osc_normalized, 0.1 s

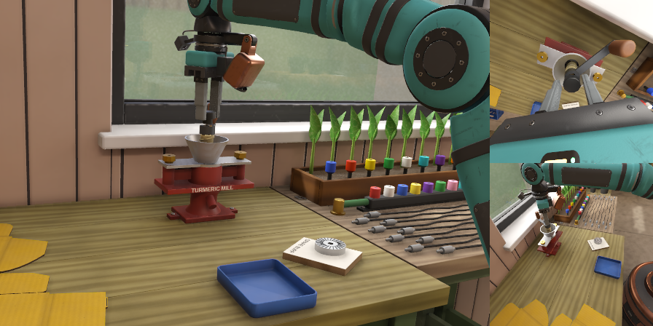R 853 249 217, 0 0 -100, 67 -74 0, 40. Camera -184 552 372, 91 -34 -23, -34 -94 7

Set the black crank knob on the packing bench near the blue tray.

[0.000, 0.000, 0.000, 0.000, 0.000, 0.000, 0.26]
